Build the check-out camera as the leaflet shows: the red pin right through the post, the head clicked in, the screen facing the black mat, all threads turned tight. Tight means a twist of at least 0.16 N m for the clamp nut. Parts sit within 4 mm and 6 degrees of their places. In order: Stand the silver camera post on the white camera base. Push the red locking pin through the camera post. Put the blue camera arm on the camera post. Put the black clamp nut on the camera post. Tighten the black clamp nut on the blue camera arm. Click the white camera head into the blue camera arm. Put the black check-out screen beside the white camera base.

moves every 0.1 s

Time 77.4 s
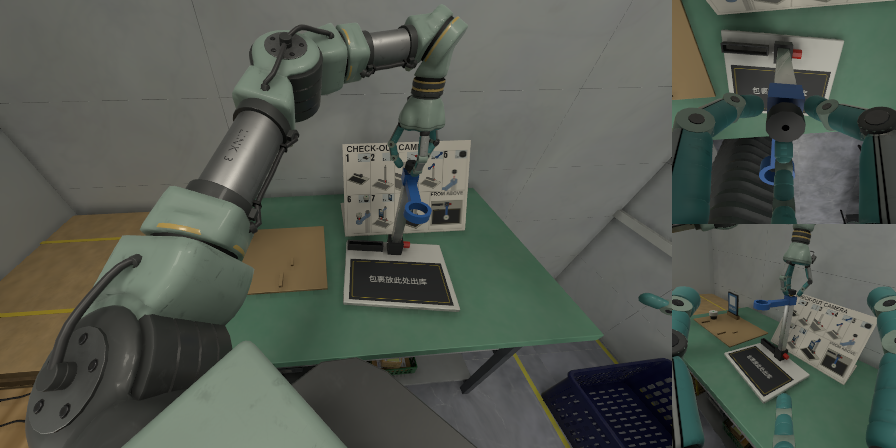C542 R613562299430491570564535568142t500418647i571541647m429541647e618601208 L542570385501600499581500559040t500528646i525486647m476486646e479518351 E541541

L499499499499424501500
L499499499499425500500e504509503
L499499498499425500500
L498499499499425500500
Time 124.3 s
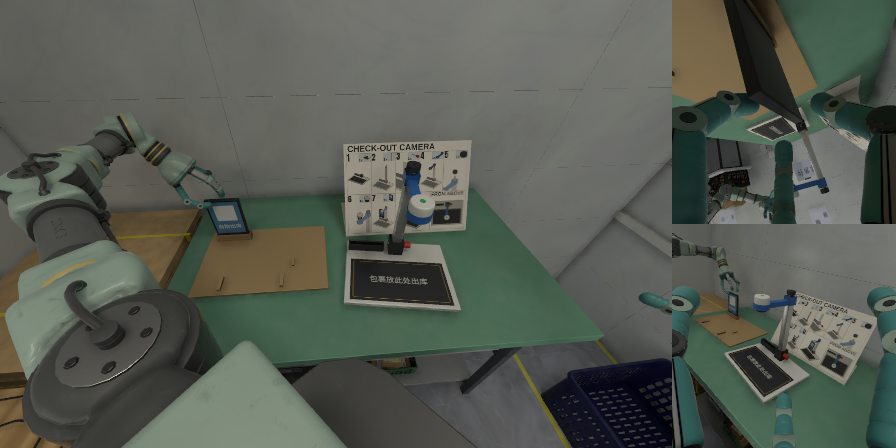C542 R617561296430491570564535568142t500418647i571541647m429541647e622601205 L413603397560580505492500600051t500535646i529484646m471483646e394553326 E541541

L500524498t500501501i502499501m498499501
L500523498
L500517498
L500511498
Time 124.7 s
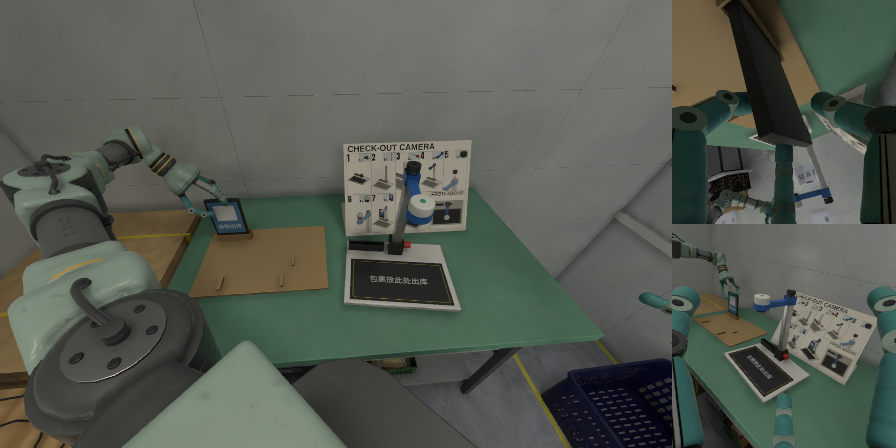C542 R617561296430491570564535568142t500418647i571541647m429541647e622601205 L413611397560580505492500600053t500535647i530483646m470483646e394554326 E541541

L500505498
hold
hold
hold
Lt500489500i492505500m509505500
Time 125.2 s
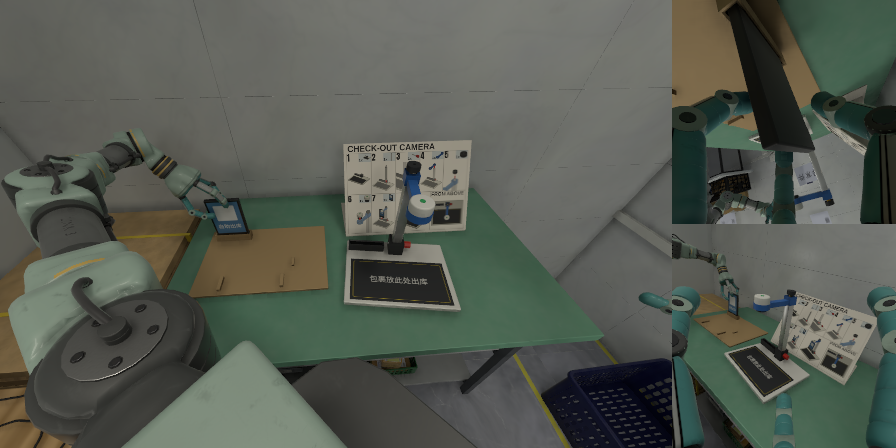C542 R617561296430491570564535568142t500418647i571541647m429541647e622601205 L413612397560580505492500600053t500535647i530483646m470483646e394554326 E541541

Lt500489503
Lt500489502
Lt500486500
Lt500485498
